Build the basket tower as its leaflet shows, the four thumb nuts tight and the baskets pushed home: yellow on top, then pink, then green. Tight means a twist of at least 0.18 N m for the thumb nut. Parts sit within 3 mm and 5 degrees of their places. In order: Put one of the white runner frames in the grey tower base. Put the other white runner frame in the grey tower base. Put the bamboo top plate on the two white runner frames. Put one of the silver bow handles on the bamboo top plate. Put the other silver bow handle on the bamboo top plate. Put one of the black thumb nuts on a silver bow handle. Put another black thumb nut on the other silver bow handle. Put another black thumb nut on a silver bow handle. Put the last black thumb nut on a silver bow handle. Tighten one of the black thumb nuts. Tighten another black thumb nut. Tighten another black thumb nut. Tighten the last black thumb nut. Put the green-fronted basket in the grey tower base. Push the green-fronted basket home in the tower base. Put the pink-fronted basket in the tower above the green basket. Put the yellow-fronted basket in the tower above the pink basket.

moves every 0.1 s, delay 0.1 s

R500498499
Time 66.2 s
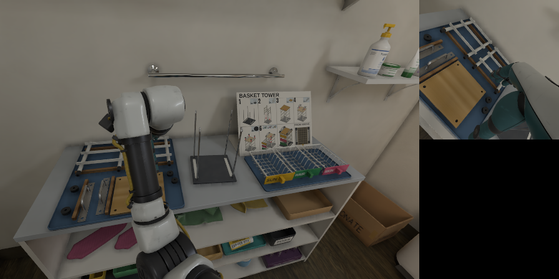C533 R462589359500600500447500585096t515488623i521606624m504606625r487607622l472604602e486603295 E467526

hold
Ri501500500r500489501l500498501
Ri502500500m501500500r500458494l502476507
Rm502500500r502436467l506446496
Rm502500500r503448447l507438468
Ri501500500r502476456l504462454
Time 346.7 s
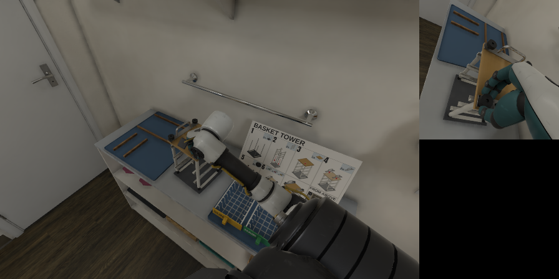C543 R486634374499600500453499588018t515531624i524563625m506563625r490541557l478541552e549623303 E457543

R499498499500510499500
hold
hold
Rt503513496i499495498m500495498r500501500
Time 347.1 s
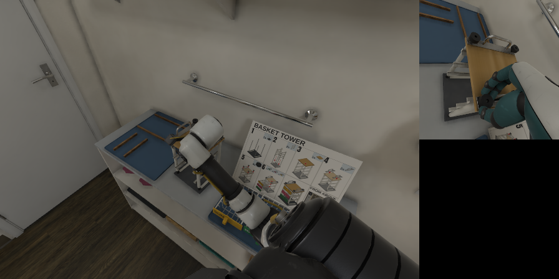C543 R486634374499600501475499597017t515531624i524563625m506563625r490542556l478542551e538628299 E457543

R499498500500496499500t501506499i499498499m500498499
R499498500500479499500t500499500i500501500m500501500r500499500
R499498500500462499500t500498500i500503500m500503500r500499500
R500498499499451500500t499497499i500505500m500505500
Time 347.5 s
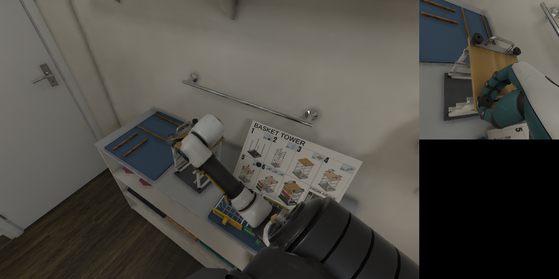C543 R486634374500600501465499594019t515529625i524563625m506563625r490543556l478542551e543626301 E457543

R500499499499449500500i500504500
R499499498499449501500m500502500
R498499498499451501500t500499500r500500503l500499503
R498498499499451501500t501504500i500496500m500496500r500498510l501497509
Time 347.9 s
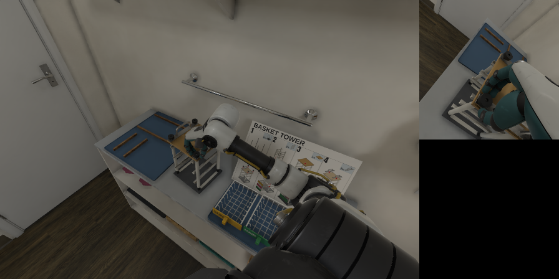C543 R485634374501600500413501549027t514526624i524568625m506568625r490542556l478542551e564608313 E457543

R498498499499451501500
R499498499499451501500i500496500m500496500
R499498499500466501500t500499500i500501500m501500500
Rt500504499i499498499m500499499r500501499l500501499
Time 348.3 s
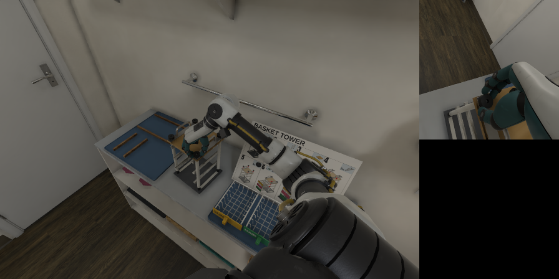C543 R486634374500600500401500483021t515529624i524565625m506564625r490540566l479539560e557605321 E457543

R500498498500497500500t500510498i499496499m500496499r500500497l501500497
R500498498500501500500t501513497i499494499m500495498
R499498499500516500500r500500497l501500497
R499499499500535500500t501513497i499493499m500494498r500500497
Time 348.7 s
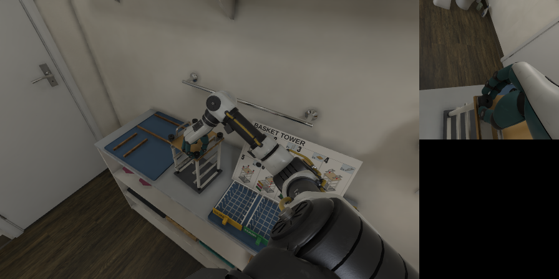C543 R486634373500600500404500470019t515530624i523564625m506563625r490540564l479539557e554605322 E457543

R500498498500546500500i499493498l500500497
R499498498500548500500r500500497l500500498
R499499499500548500500l500500498
R498499499500550500500m500493498r500500497l500501498
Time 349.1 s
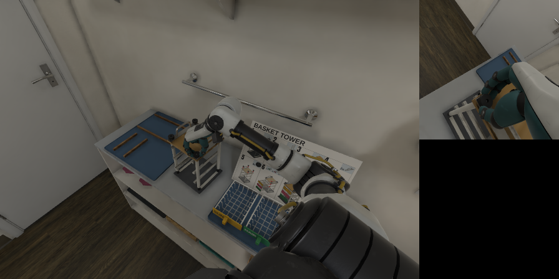C543 R486634374500600500403500526018t514531624i524563625m506563625r491540561l479539554e566604316 E457543

R498499499501551500500
R498499499501552500500
R499499500500551500500t503513496m499494498r499501499l500501499
R499499499500538499500
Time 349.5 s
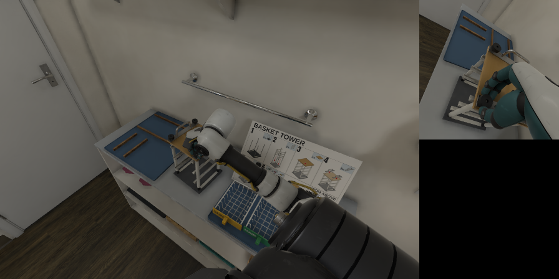C543 R485634374499600500444499583018t514530624i524563625m507562625r491540558l479540553e553620305 E457543

R499499499500519498500
Rt504513496r500501499l500501499
hold
hold
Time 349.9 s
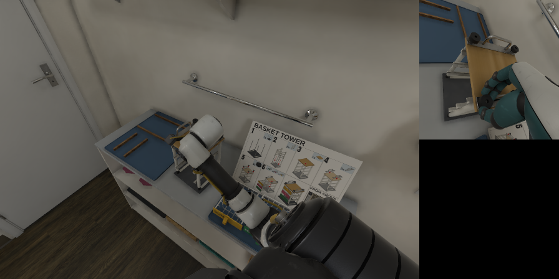C543 R486634374500600501475499597017t514530624i524563625m506562625r490541557l478541552e538628299 E457543

Rt502509498i499495499m500497499r500501500
R499499499500496500500t500503500i500499500m500499500r500500501
R499499499500479500500t499499500i500501500m500502500
R499499499500462500500t499497500i500504500m500504500r500499500
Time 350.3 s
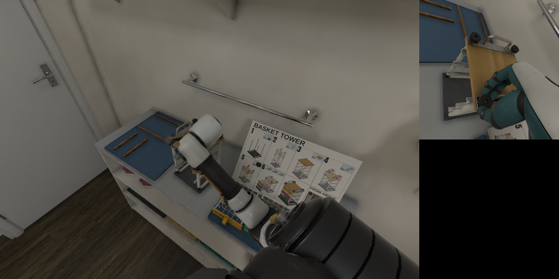C543 R486634374500600501474499596018t516529624i524563625m505562625r490542557l478542551e538628300 E457543

R499499499499451500500t499496500i500505500m500505500
R499499498499449500500i500503500
R499498498499449501500m500503500l500499501
R499498499500450501500i500501500r500499503l501498503
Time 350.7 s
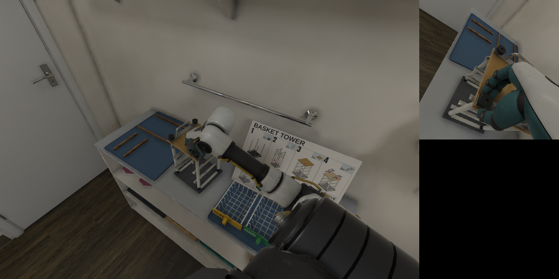C543 R486634374501600500423501564027t515525625i524567625m505567625r490541557l478542551e561613310 E457543

R498497500500451501500t500507500i500495500m501496500r500500509l501498508
R498498500499451501500r500500509
R498498499499452501500
R498498499500466501500t500503499i500499500m500499500l500500502
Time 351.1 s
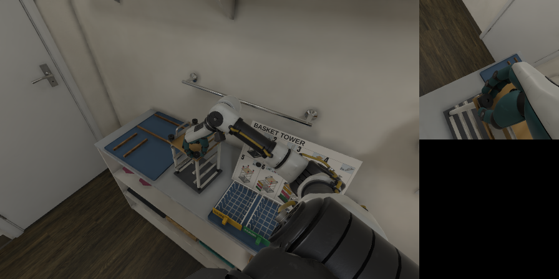C543 R486634374501600500400501500021t515529625i524565625m506565625r490540564l479539558e561604319 E457543

R499498499500484501500t501512496i499494498m500496498r500500499l500500499
R500498499500497500500t501522492i498490496m500492496r500500497l500500497
R500498498500502500500t502527490i498488496m499489495
R499498498500514500500t501525491r500500497l501500497
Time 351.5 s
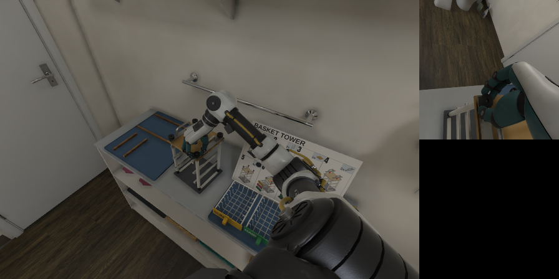C543 R486634373500600500405500469018t516531624i524563625m506563625r490540565l479539558e554605322 E457543

R499498499500530500500r500500497l501501498
R499498499500539500500m500490496l501501498
R499498499500542500500r500500497l500500498
R499498499500542500500
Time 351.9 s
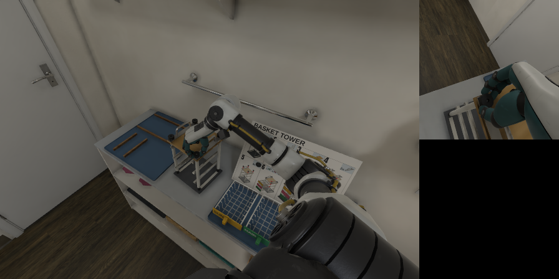C543 R486634373500600500400500503016t514532624i524563625m505563624r490540561l479540555e563604319 E457543

R499498499501541500500t504524491i498488496r500500497l500500498
R498498499501529500500
R499498500500513500500
R499498500r499501498l500501499
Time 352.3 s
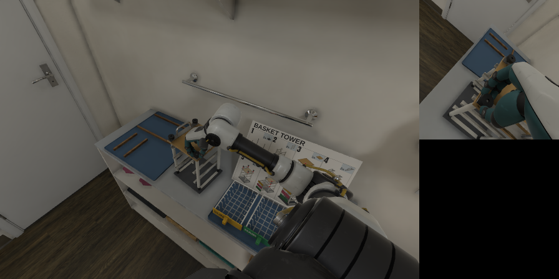C543 R486634373500600500415500553016t513532624i524562625m506563625r491540558l479540553e566608312 E457543

hold
hold
R499498500500513500500
R499498500500527500500t505524491r500502499l500501499
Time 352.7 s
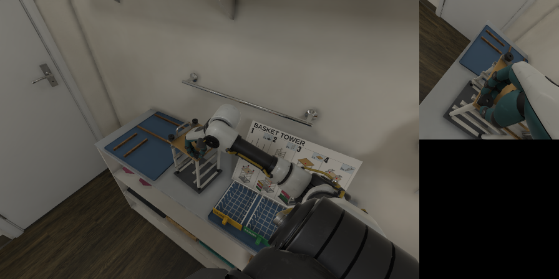C543 R486634373500600500418500557016t513532624i525562625m506563625r490541557l479541552e566609312 E457543

R499498499500534499500
R499498499500535499500
R499498500500535499500
R500498499501533499500
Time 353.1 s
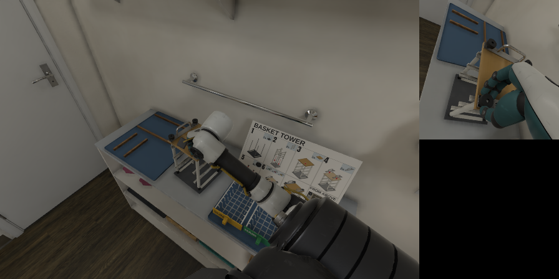C543 R486634373499600500452500588016t512532624i525562625m506563625r490543556l478542551e553621305 E457543

R500498499501522499500t508524491
hold
hold
hold
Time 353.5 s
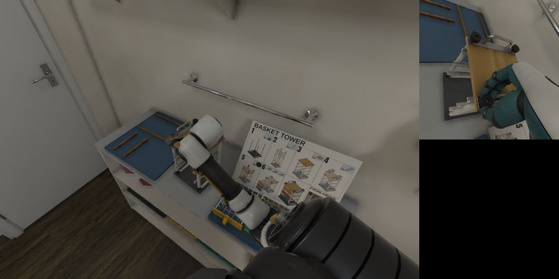C543 R486634374500600500475500597016t511532624i525562625m506563625r490543556l478542551e538628299 E457543

hold
Rt505512496i498494498m500495498
R499498500500496500500t499500500i500499500m500500501
R500498500500479500500t500498500i500502500m500502500
R500498499500462500500t500497500i500505500m500505500
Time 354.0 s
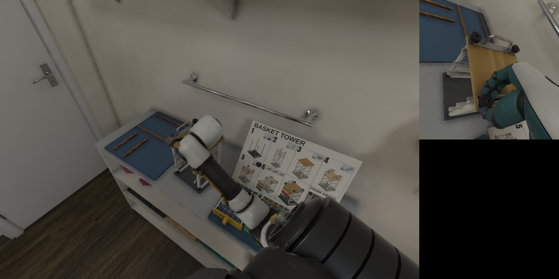C543 R486634374500600500473500596017t511530624i525563625m506563625r490543556l478542551e539628299 E457543

R500499498500452500500t501495500i500506500m500506500r500499502l500499501
R499499498499448500500t503495500i499505500m500504500r500497503l501497503
R499498498499448500500t503497500i499502500r500498506l500499504
R498498499499450501500r500499504l500499503
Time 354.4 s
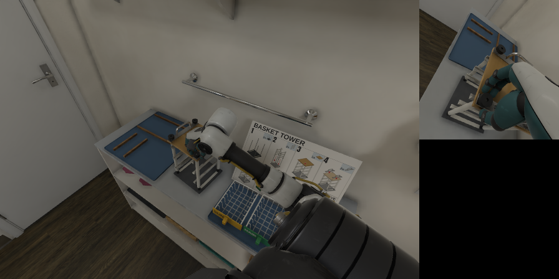C543 R486635374501600501423501564028t512525624i525569625m506569625r490541557l478541552e562612310 E457543

R497498499499452501500r500500503l500499506
R498498499499451501500r500500502
R498498499499452501500r500500502
R499498499499466501500r500500502
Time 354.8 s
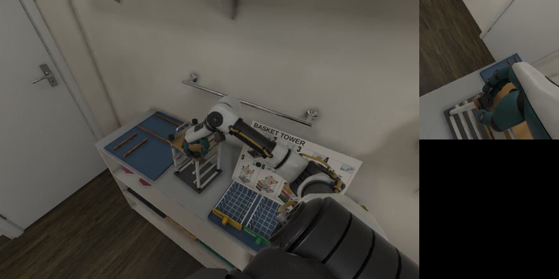C543 R486634373501600500400501499029t514524624i524569625m506569625r490540562l478539558e562604319 E457543

Rr500500502
R500498498500497500500r500500502
Rr500500502
hold
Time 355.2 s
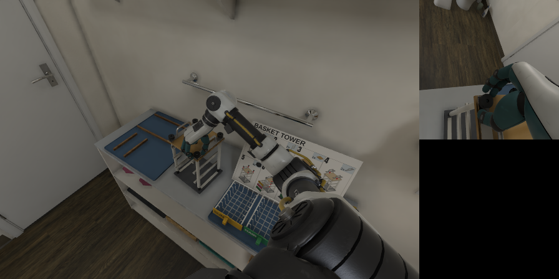C543 R486634373500600500405500470029t514524624i524569625m506569625r490540565l478539559e554605322 E457543

hold
hold
Rt501505500i500496500m500496500
R499499500
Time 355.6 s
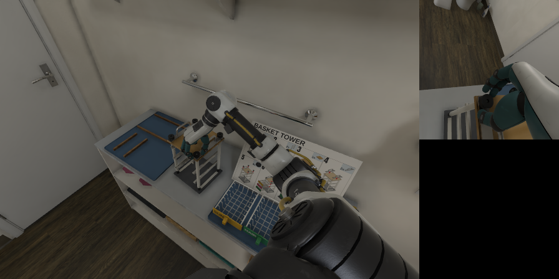C543 R486634373500600500405500470029t514524624i524569625m506569625r490540566l478539559e554605322 E457543

Ri500496500m500496500
R499498499500502500500t500501500i500496500m500496500
R499498498500515500500t500499500i500496500m500496500
R500499498500530500500t500503499i500499500m500499500
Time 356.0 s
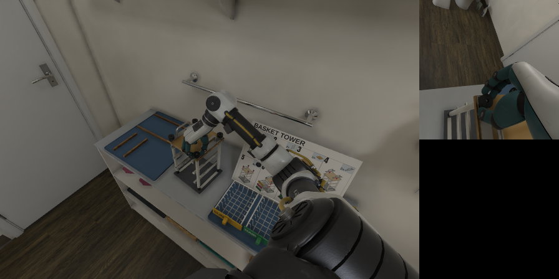C543 R486634374500600500404500473021t515528624i524564625m506564625r490540566l478539559e554605322 E457543

R501499498500538500500t501514496i499496498m500496498r500500498l501501499
R500498498501539500500t502523493i498492497m500492496r500500497l501501497
R499498498501539500500t503524492i498490497m500488495
R499498499501537501500i498489496m499487494r500500497l501500497
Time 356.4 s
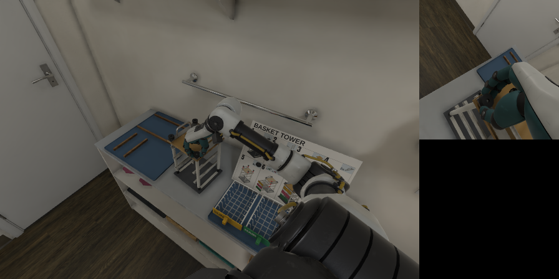C543 R486634373501600500403501525017t513532623i524563625m506564625r490540564l479540557e565604317 E457543

R499497500500524501500t507521493m499486494r500500497
Ri498490497l500500498
Rt509522492r500500497l500500498
hold
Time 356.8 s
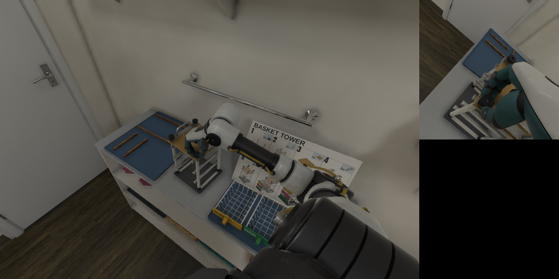C543 R486634373499600500414500550016t511532623i524561625m506563625r490540561l479540555e567607313 E457543

Rt510522492r500501497l500501498
hold
R499498500
Rt510522492i497489496r500501499l500501499
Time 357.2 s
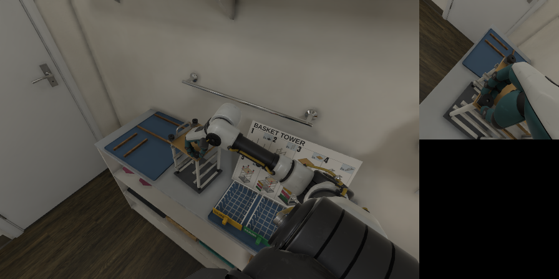C543 R486634373499600500413500550016t512532623i525562625m506563625r490541558l479540552e567607313 E457543

hold
R499498499500507500500
R499498499500519499500t510522492r499501499l500501499
R499498499500527499500
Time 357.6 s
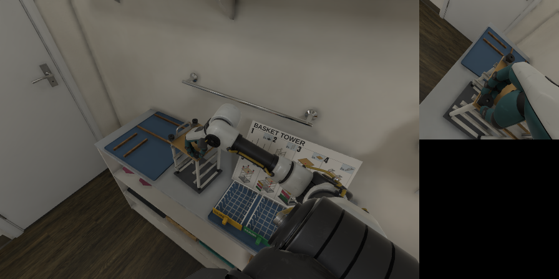C543 R486634373499600500417500555016t513532624i524562625m506563625r490542557l478541552e566608312 E457543

R499498498500530500500
R499498498501524500500
R499498498501513500500
R500498499500505499500
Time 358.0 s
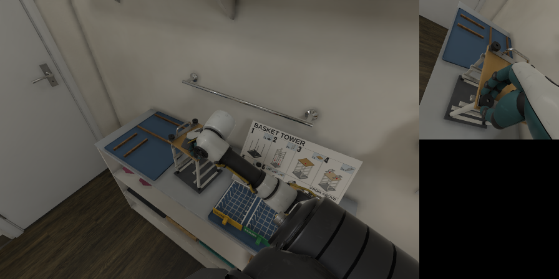C543 R486634373499600500441499581016t513532624i524562625m506563625r490542556l478542551e557619306 E457543

Rt511523492r500501499
R500498499
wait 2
Rt506512497i498494498m500493497
Rt500499500i500499500m500499500
Rt500498500i500502500m500502500
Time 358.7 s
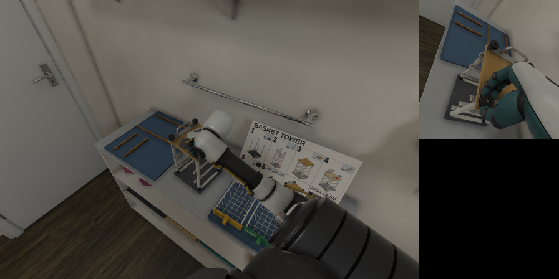C543 R486634373500600500442500582016t512531624i524562625m506564625r490543556l478542551e554620305 E457543

Rt501496500i500504500m500504500
Rt501496500i500505500m500504500
Rm500503500
Rm500501500
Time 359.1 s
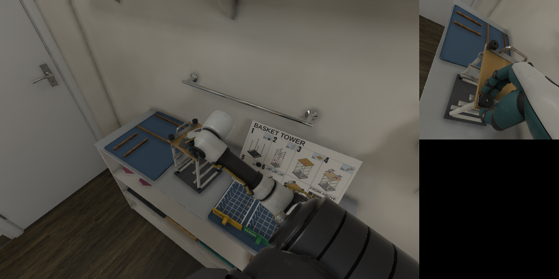C543 R486634373500600500443500582025t513527624i525567625m506568625r490543556l478542551e554620305 E457543

Rt501498500i499501500r500499502l500500502
Rt502499500r500498506l501498505
Rr500499504l501497506
Rm501500500r500499506l500499503
Rr500499505l500500502
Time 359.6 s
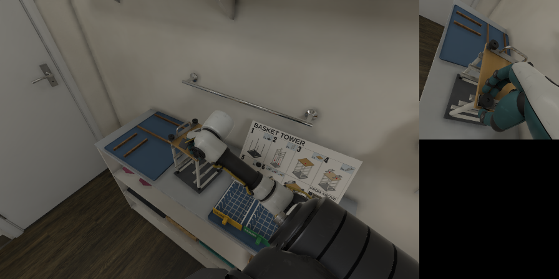C543 R486634373500600500443500582028t514525624i524568625m506569625r490541560l478540555e554620305 E457543

Rt501499501i500501500r500499505l500500502
Rr500500502
Rr500500501
Rl501500501
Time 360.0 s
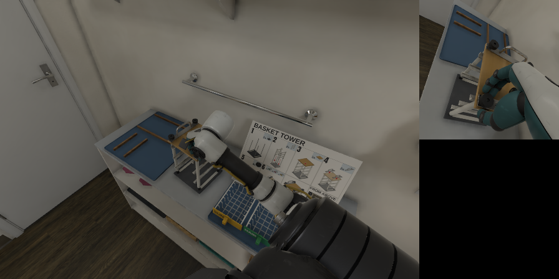C543 R486634373500600500443500582029t515524625i524569625m507569625r490540566l478540558e554620305 E457543

hold
R499498499
R499494499l500499501
R499490499
R499484499
R499480500
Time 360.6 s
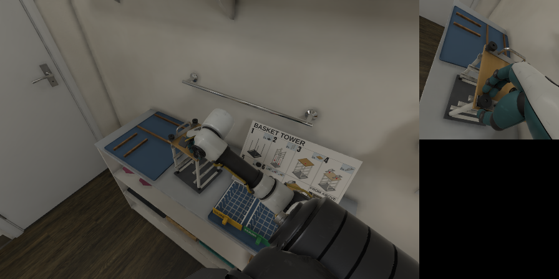C543 R486632373500600500443500582030t515524625i524569625m507569625r490540566l478539559e554620306 E457543

R499481500
R499486499
hold
hold
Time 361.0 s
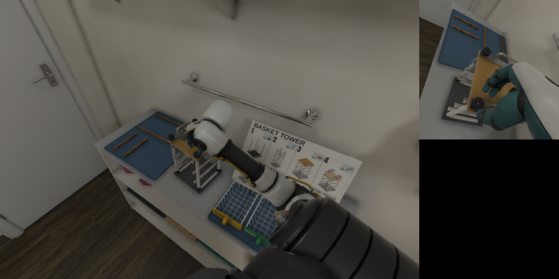C543 R486626373500600500443500582030t515524625i524569625m507569625r490540566l478539559e555617310 E457543

R499498499
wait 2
R499499499
hold
R499496501500498500500
R498493503500495499500
R499488508500492498500
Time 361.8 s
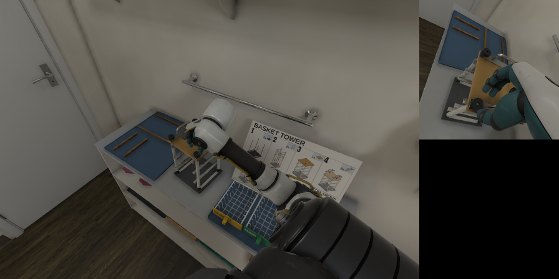C543 R486625374500600500441500581030t515524625i524569625m507569625r490540566l478539559e555616311 E457543

R500485512499488498500
R503483518499485497500
R507484522498483497500
R512487525498482497500
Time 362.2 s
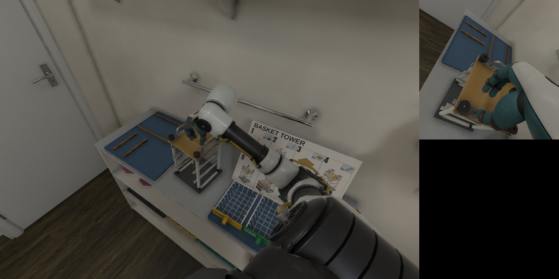C543 R487620380504600499428504569030t515524625i524569625m507569625r490540566l478539559e557609317 E457543

R517490526498482498500
R520495526499483499500
R523498525499483501500
R524503522499484502500
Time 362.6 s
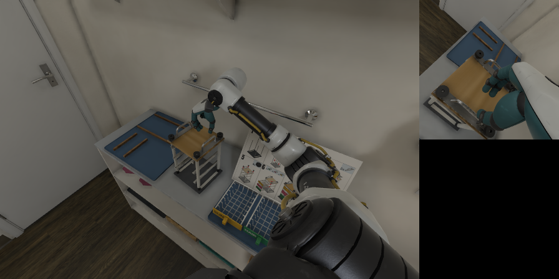C543 R495617390507600498413508549030t515524625i524569625m507569625r490540566l478539559e560598325 E457543

R524506520500485503500
R522510516501485503500
R520512512501486503500
R515513507501487503500
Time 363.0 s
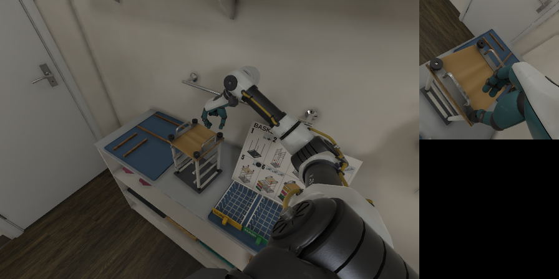C543 R504621398504600498404504528030t515524625i524569625m507569625r490540566l478539559e563591327 E457543

R511512503501489503500
R507510500501491502500
R505506499501494501500
R502503498
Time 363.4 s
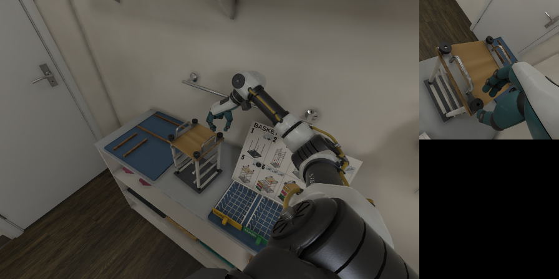C543 R508626400500600500401500514030t515524625i524569625m507569625r490540566l478539559e564590327 E457543

hold
hold
hold
R499501499
R499505499
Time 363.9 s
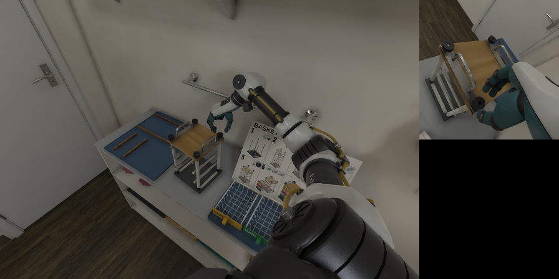C543 R509627400500600500401500513030t515524625i524569625m507569625r490540566l478539559e564590327 E457543

R499510499
R500513498
R500511498
R500507498
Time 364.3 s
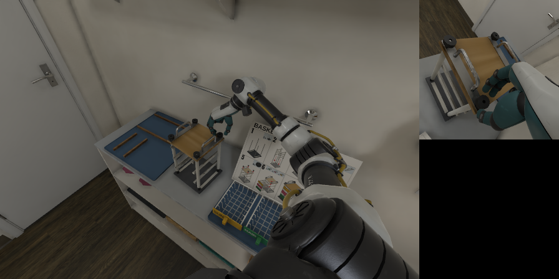C543 R509632400500600500401500513030t515524625i524569625m507569625r490540566l478539559e563592327 E457543

hold
hold
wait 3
Rt500507500i500496500m500495500
hold
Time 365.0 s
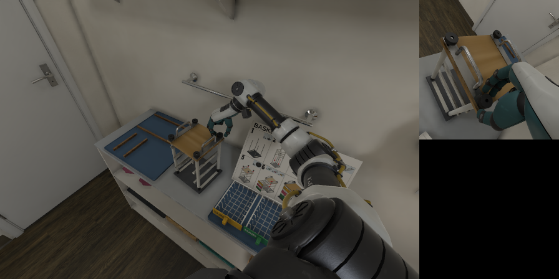C543 R509633400500600500401500513029t515525625i524569625m507569625r490540566l478539559e563593326 E457543

R500499498i500496500m500495500
Rt500501499i500495500m500496500
Rt500505499i500499500m500498500
Rt501510497i499497499m500496498r500500498l501501498
Rt501516495i499495498m499494497r500500497
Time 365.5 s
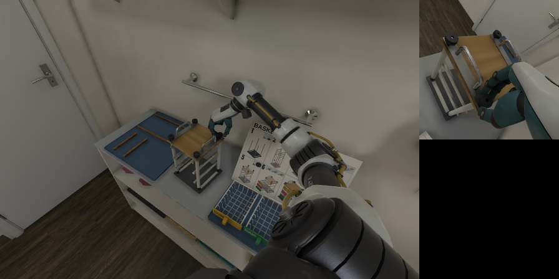C543 R509633400500600500401500513020t515529625i524565626m507564626r490540566l478539559e563593326 E457543

Ri499494498l501501497
Rr500500497
Rt502514496i499493498m500494497r500500497l500500498
R499498499500509500500l500500498
R499498499500524500500m500494498r500500497l500500498
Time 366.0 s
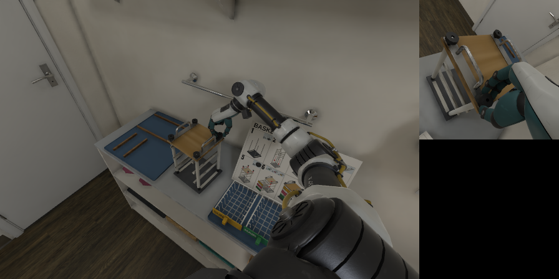C543 R509633400500600500401500513017t515531624i524564625m506563625r490540562l479540556e563593326 E457543

R500498499500535500500
R500498498501539500500r500501497l500501498
R499498498501539500500
R498498499500540501500
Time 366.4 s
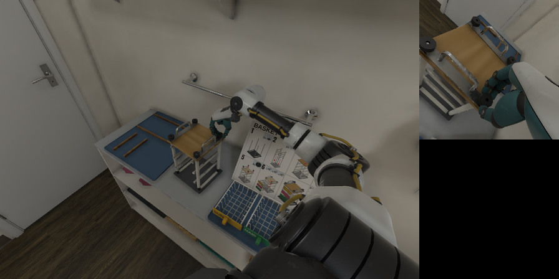C543 R509633400501600500415501552017t515532624i524565625m506563625r490540559l478540554e573590321 E457543

R498498499500544501500r500501498l500501498
R498498499500548500500
R498498500500552500500
R499498501500556500500r499502499
